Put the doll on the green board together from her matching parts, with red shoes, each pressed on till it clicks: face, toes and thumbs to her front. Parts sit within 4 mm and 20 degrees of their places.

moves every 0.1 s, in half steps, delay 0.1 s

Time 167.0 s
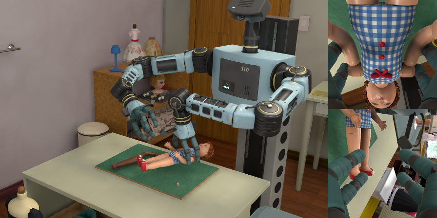C519 R493635606552550431521414453042t518471631i519529631m481529631r481471631e483603717 L528659603515599507465498594095t518555631i519443631m481446631r481552631e591609569

R462452542 L500548500
R470462534 L502538500
R481476521 L502524500
R493486510
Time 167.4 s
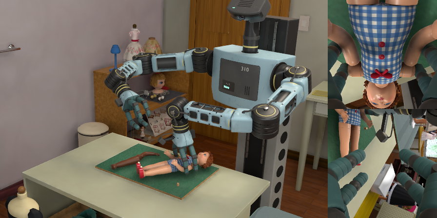C519 R486628612552550431521414453042t518471631i519529631m481529631r481471631e483600723 L528667603516599505470500595095t518555631i519443631m481446631r481553631e590612571

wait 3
L502500500500500500500t500474500i501542498m501541497r501459496
Lt500491501i500514502m500514501r500486501
Lt500501500i500499500m500499500r500501500
L502498500t500503500i500497500m500497500r500503500
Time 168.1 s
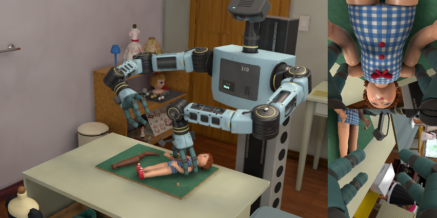C519 R486627613553550431521414453042t518471631i519529631m481529631r481471631e483600723 L528668603516599505470500595098t518556631i519442631m481444631r481554631e590612571

Lt500505500i500496500m500495500r500505500
Lt500513498i500487497m500487498r500516498
hold
Lt501508499i500493499m500492499r500510499
Lt501502500i500499500r500503499
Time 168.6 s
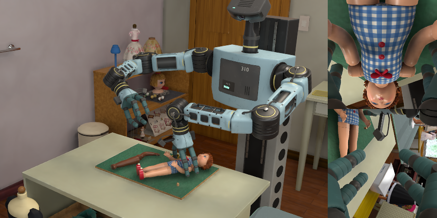C519 R486627613553550431521414453042t518471631i519529631m481529631r481471631e483600723 L528668603516599505470500595111t518570629i519429629m481431629r481570630e590612571

hold
L502496500t500499500
L500480500
L496460498
L492428496
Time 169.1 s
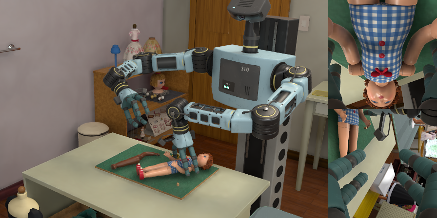C519 R486627613553550431521414453042t518471631i519529631m481529631r481471631e483600723 L528666603516599505470500595111t519569629i519431629m481431630r481569629e590612571

L488402497e484450497
L490382497e484424493
L492372498e484400493
L496380498e490402495
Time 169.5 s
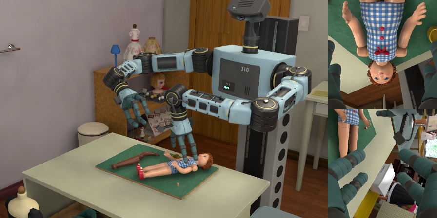C519 R486627613553550431521414453042t518471631i519529631m481529631r481471631e483600723 L526652602516599504470500596111t519569629i519431629m481431630r481569629e588606570

Re500502498 L500396500e494408498
L502430500e498438500
Le498462502
hold
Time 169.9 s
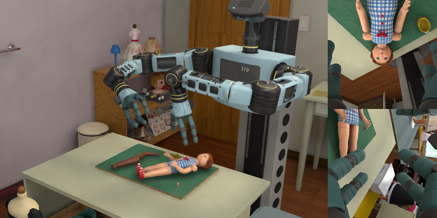C519 R486627613553550431521414453042t518471631i519529631m481529631r481471631e483600723 L525636602516599504470501596111t519569629i519431629m481431630r481569629e587591570

L502496500
hold
hold
hold
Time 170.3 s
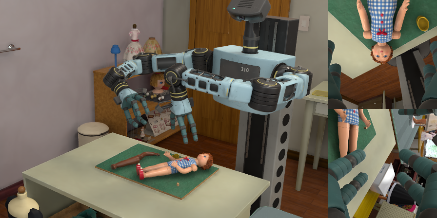C519 R486627613553550431521414453042t518471631i519529631m481529631r481471631e483600723 L525635602516599504470501595111t519569629i519431629m481431630r481569629e587589570

hold
hold
hold
hold
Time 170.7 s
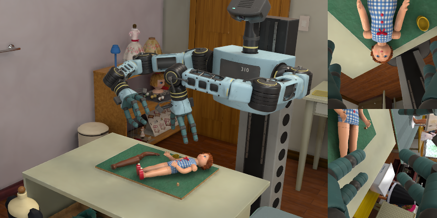C519 R486627613553550431521414453042t518471631i519529631m481529631r481471631e483600723 L525636602516599504470501595111t519569629i519431629m481431630r481569629e587589570

hold
hold
hold
hold
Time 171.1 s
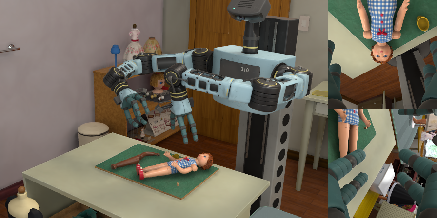C519 R486627613553550431521414453042t518471631i519529631m481529631r481471631e483600723 L525636602516599504470501595111t519569629i519431629m481431630r481569629e587589570

done
